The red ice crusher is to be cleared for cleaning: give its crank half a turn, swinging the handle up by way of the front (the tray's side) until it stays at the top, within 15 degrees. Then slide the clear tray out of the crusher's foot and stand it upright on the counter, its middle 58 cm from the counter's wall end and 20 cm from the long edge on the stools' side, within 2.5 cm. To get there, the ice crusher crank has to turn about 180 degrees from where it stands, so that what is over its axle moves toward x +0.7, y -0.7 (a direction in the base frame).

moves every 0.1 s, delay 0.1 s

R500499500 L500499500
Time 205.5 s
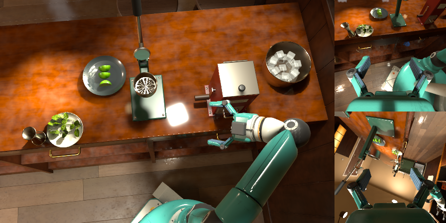C574 R531717302424560526498537407096e530690232 L441727225517559579598493484096e462701114

R500502500 L500502500
R500508500e500509500 L500508500e500509500
R500516500e500518500 L500516500e500518500
R500522500e500522500 L500522500e500522500
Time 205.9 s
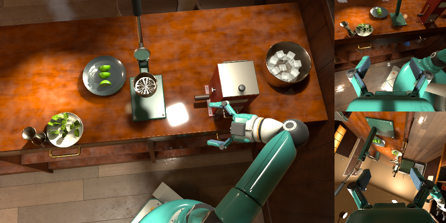C574 R531722302424560525498537407096e531693232 L441731225517559579598493484096e462705114

R500524500e499521500 L500524500e501521500
R500522500e499520500 L500523500e501521499
R500519500e500520500 L500519500e500520500
R500517500e500520500 L500516500e500520500
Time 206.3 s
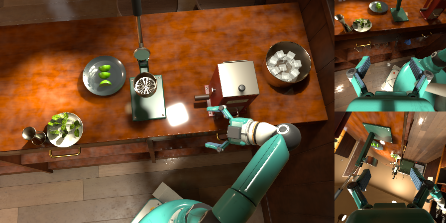C574 R531732302424560525498537407096e530702232 L441741225517559579598493484096e462714114

R500512500e500520501 L500512500e499520500
R500505500
hold
hold
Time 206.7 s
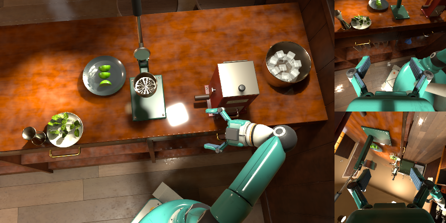C574 R531735302424560526498537407096e531708232 L441744225517558579598493484096e462719114

hold
hold
R496503506503503495460
R492508513507507489460
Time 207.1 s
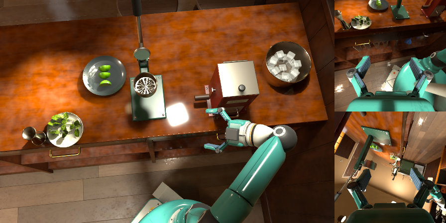C574 R531736303426562528497538408096e531708230 L441745225517559579598493484096e462719114

R491511517511510485460 L500499499
R493514520513512482500
R498519523514513481460
R503523524516513480468
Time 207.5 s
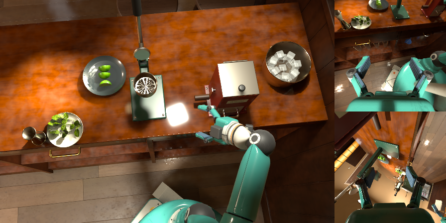C574 R527744312449571549495555416064e541710214 L441745225517559579598493484096e462719114

R505525525515512480500
R506524525513510482500
R506526526509508483500
R506528526507508483500
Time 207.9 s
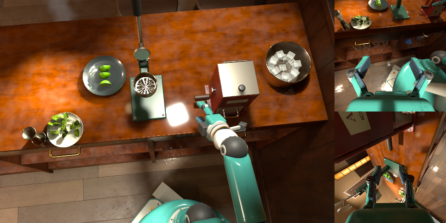C574 R530755322477570567501569428046e558714213 L441744225517559579598493484096e462719114

R505529527505508485500
R504528527503508487500
R503526526502507489500
R501523525501507492500
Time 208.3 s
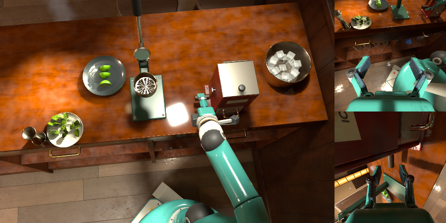C574 R531768334499569572508572431046e559712227 L441745225517558579598493484096e462719114

R500519521501506494500
R500514517501505495500
R500508510
R500502503500502499500
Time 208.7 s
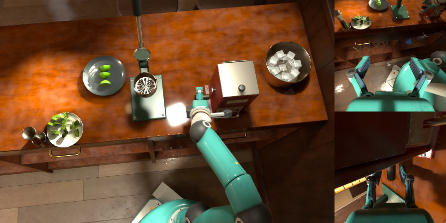C574 R531775341508569572508572431046e556711238 L441745225517559579598493484096e462719114

hold
hold
hold
hold
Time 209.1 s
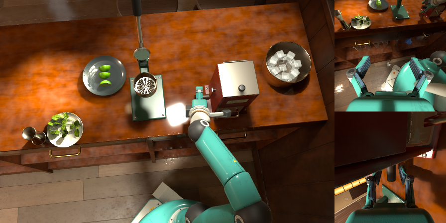C574 R531775341509569572507572431046e556711238 L441745225517559579598493484096e462719114

hold
hold
hold
R501498500500500500472
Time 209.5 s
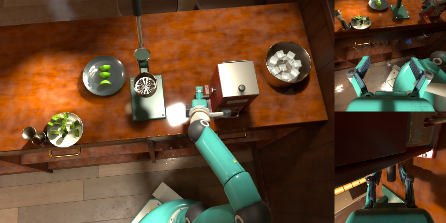C574 R531775341509569572507572431046e556711238 L441745225517559579598493484096e462719114

hold
R500499500
hold
hold
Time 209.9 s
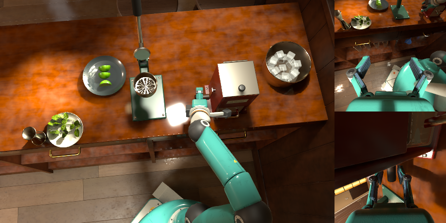C574 R531775341509569572507572431025e556711238 L441745225517559579598493484096e462719114

hold
R501497497
R502496488
R503494478500500499500
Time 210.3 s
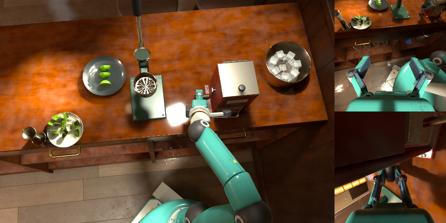C574 R531775340509569572508572431021e557712236 L441745225517559579598493484096e462719114

R504489473
R504484474501501499507
R503479478
R503475482502501499500
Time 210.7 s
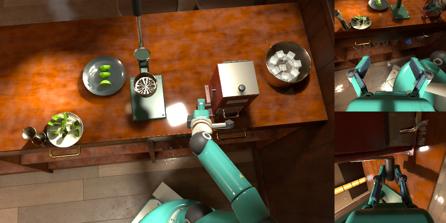C574 R532770329511569572508571430021e564714227 L441745225517559579598493484096e462719114

R502471487
R502468493
R501467500503500499500
R501467507504501499500
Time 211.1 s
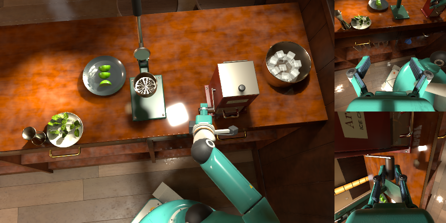C574 R533758323512568572508572431022e571718225 L441744224517558579598493484096e462719114

R500469514
R499473519503501499500
R498476523503501498500
R498480525502502498500
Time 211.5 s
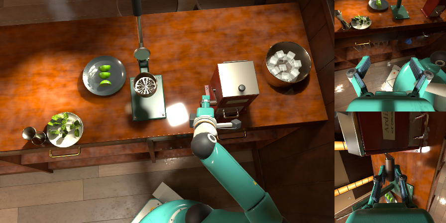C574 R533746329514566573508573432021e569716231 L441744224517558579598493484096e462719114

R497485527501502498500
R497489527502502498500
R497493524502502498500
R498496519
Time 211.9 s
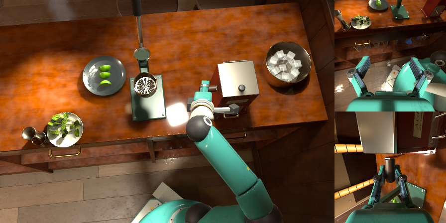C574 R532741339519566573508573432021e562713239 L441745225517558579598493484096e462719114

hold
hold
R500498500
hold
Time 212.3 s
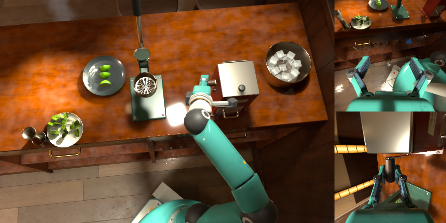C574 R531741342519565574508574433021e560713240 L441745225517559579598493484096e462719114

R500498500501500500511
hold
hold
hold
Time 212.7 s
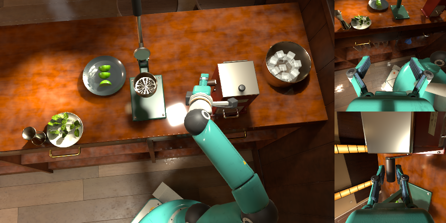C574 R531741342519564574508574433032e561713240 L441745225517559579598493484096e462719114

R499497497
R498492491499500499500
R496486484
R495481478499501500500
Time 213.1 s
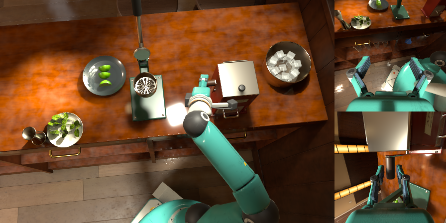C574 R530738338520565574508574433032e563714240 L441745225517559579598493484096e462719114

R497484474499502499500
R502496468498502497500
R509509464496503496500
R516519464495505494500
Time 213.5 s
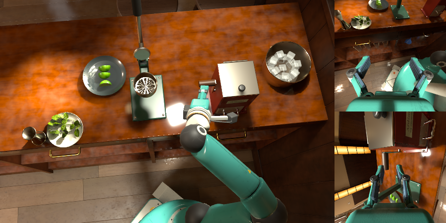C574 R531736324524566571509572431032e570717239 L441745225517559579598493484096e462719114

R520527468494505493500
R523531475494505494500
R526533482494506494500
R527534489494506494500
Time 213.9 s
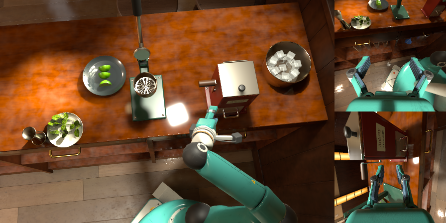C574 R541749313536568564510565425032e577721233 L441745225517559579598493484096e462719114

R527533496494506494500
R526532504494505495500
R522528510495504496500
R516520510497503498500
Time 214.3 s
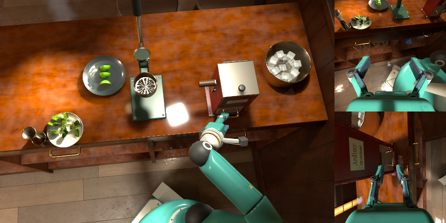C574 R553763314546570555509558419032e569717225 L441745225517559579598493484096e462719114

R509512508498501499500
R504505504
R501500501500500500500
hold
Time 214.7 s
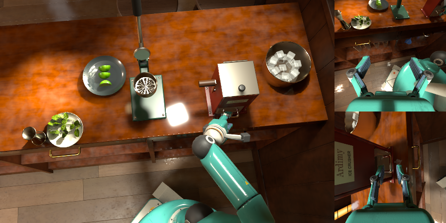C574 R555767317547570553508557418032e565715225 L441745225517559579598493484096e462719114

hold
hold
R502503503500500500489
R505508506
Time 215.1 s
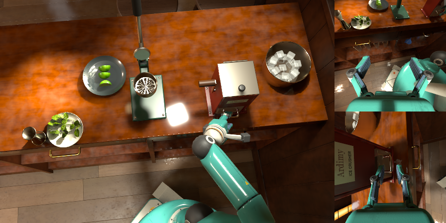C574 R555768317547570553508557418032e564715225 L441745225517559579598493484096e462719114

R507511508
R508512509
R507510508
R505507506
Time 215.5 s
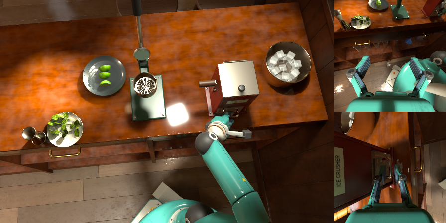C574 R559773321547570553508557418021e559712227 L441745225517559579598493484096e462719114

R503504503
hold
hold
R500498500500501500500
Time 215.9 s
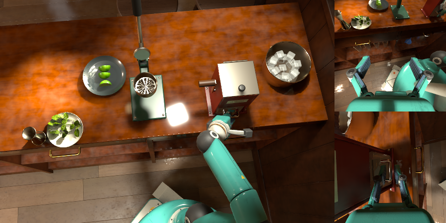C574 R559774322547570553508557418021e558712227 L441745225517559579598493484096e462719114

hold
R500499500
R500499500500500500479
hold
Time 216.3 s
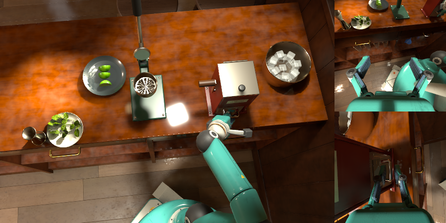C574 R559774322548570553507557418021e558712227 L441745225517559579598493484096e462719114

hold
hold
hold
hold
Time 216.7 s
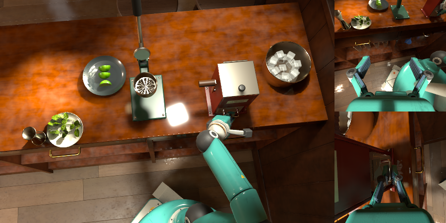C574 R559774322548570553507557418007e558712228 L441745225517559579598493484096e462719114

R500499498
R501498490498500500500
R502497481496500499500
R503498475
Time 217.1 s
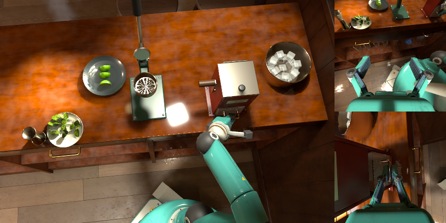C574 R560774317548571551508555417006e560713224 L441745225517559579598493484096e462719114

R503499473497500500500
R503499472
R503499470498500500500
R504499465
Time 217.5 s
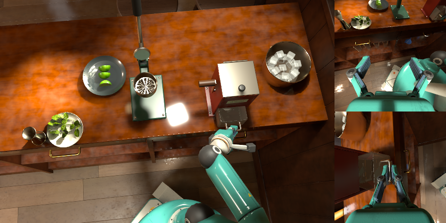C574 R561773305548572550508553416006e567718214 L441745225517559579598493484096e462719114

R504498463500500500500
R504498469501500500500
R503499479501501500500
R501499489
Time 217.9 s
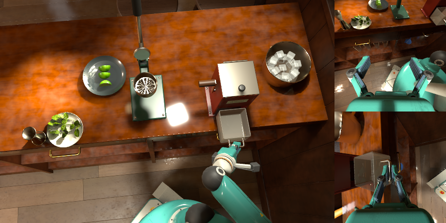C574 R563773292548571551508554416006e582729207 L441744225517559579598493484096e462719114

hold
hold
hold
R500498501501500500500
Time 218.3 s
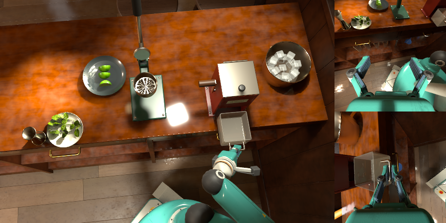C574 R563773291548572550508554416006e583730208 L441745225517559579598493484096e462719114

R498498500501499500500
R490497497500497501500
R482496495500494501500
R476495493500492500500
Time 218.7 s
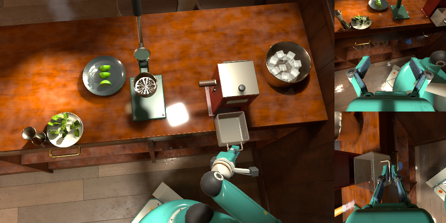C574 R559772289545572553512554417006e591735217 L441744225517558579598493484096e462719114

R474494492500491500500
R470492493500489500500
R466492496500488499500
R463494506500487499500
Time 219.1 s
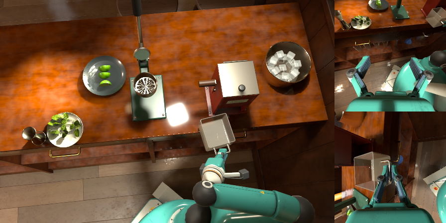C574 R546770287536571560525555420006e596739245 L441744225517559579598493484096e462719114

R461496519500487500500
R463496531500489500500
R469495540501492501500
R476495544501494501500
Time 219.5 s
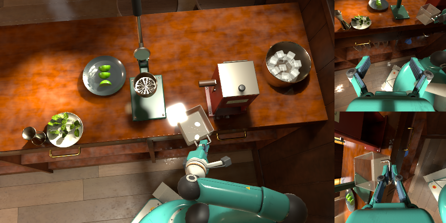C574 R530769299527572564537554424006e583726239 L441745225517559579598493484096e462719114

R481495545501496500500
R485495545501497500500
R487496545501497500500
R488497546502497501500
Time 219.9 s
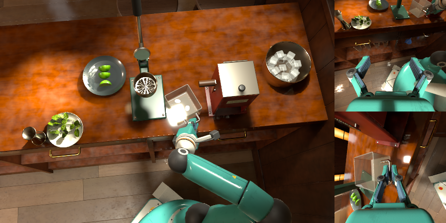C574 R523768318524572565541553426006e567716240 L441745225517559579598493484096e462719114

R489498546502497501500
R489498546501496500500
R489498545501495500500
R490500544502495500500
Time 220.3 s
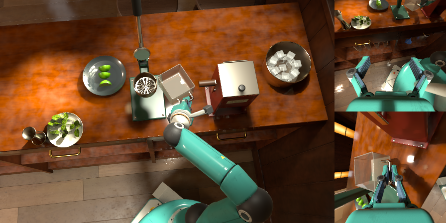C574 R518768338520572566544554428006e555712248 L441745225517558579598493484096e462719114

R491501543502496500500
R493502543502496500500
R495503542502497500500
R498502540502497500500
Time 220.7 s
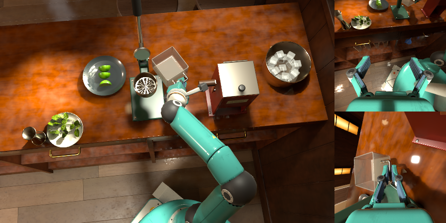C574 R514769357517571568548555431006e546713260 L441745225517558579598493484096e462719114

R500500538501495500500
R501499537500494500500
R503498536500493500500
R503501528500494500500
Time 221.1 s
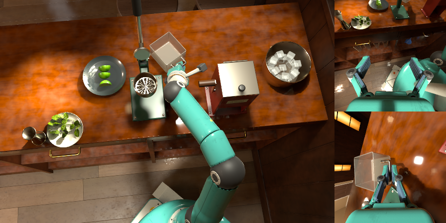C574 R514770373511572569554554435006e541717270 L441745225517558579598493484096e462719114

R502508516
R501513506501499500500
R501514501
R501510500
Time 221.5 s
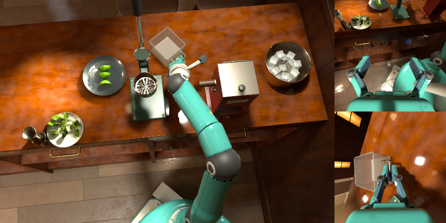C574 R514775377509571569556554437006e540718273 L441745225517559579598493484096e462719114

hold
hold
hold
R500500500499499499515
hold
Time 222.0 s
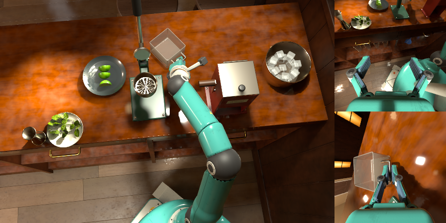C574 R514776377508571570555555437006e540719273 L441745225517559579598493484096e462719114

hold
hold
R501499500
hold
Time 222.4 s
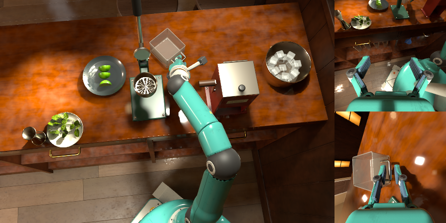C574 R514777377508572569556554437022e540719273 L441745225517559579598493484096e462719114

R500497499
R499491493
R498485485
R496484476501500500500
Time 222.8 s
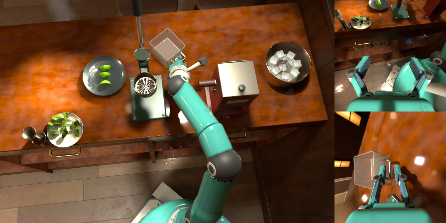C574 R514774374508572569556554437022e541717271 L441745225517559579598493484096e462719114

R493487471502499500500
R490498466503497501500
R488506462504496502500
R490501458503496502500
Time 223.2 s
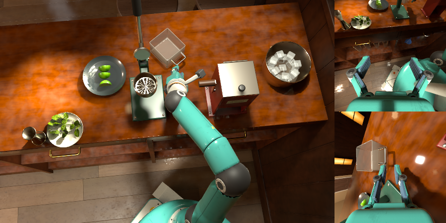C574 R510772359505568573558558442022e547713259 L441745225517559579598493484096e462719114

R493492455502497502500
R495486452502497501500
R494482452501497502500
R493481454500498502500
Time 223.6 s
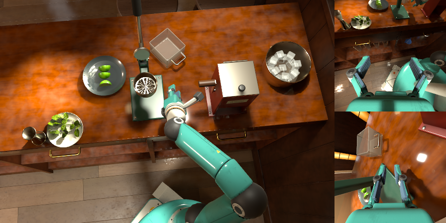C574 R507767338500565576559561447022e558713245 L441745225517559579598493484096e462719114

R493482458500498502500
R495485467500498502500
R498489478499498501500
R499494489
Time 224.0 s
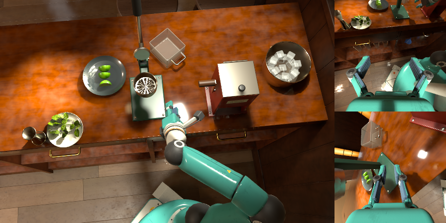C574 R505761324496565576559563450022e568716241 L441745225517559579598493484096e462719114

hold
hold
hold
hold
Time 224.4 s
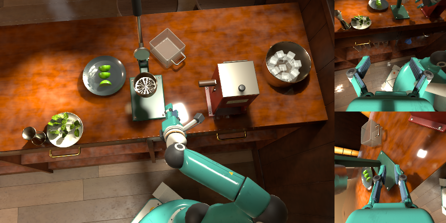C574 R505761323496565576559563449022e568716241 L441745225517559579598493484096e462719114

hold
hold
hold
hold
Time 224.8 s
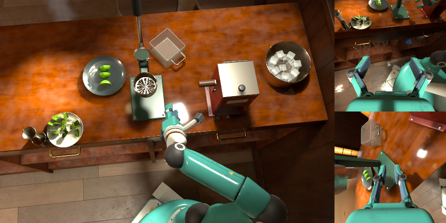C574 R505761323496565576559563449022e568716241 L441745225517559579598493484096e462719114

hold
hold
hold
hold
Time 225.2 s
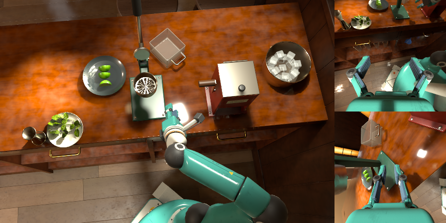C574 R505761323496565576559563449022e568716241 L441745225517559579598493484096e462719114

done
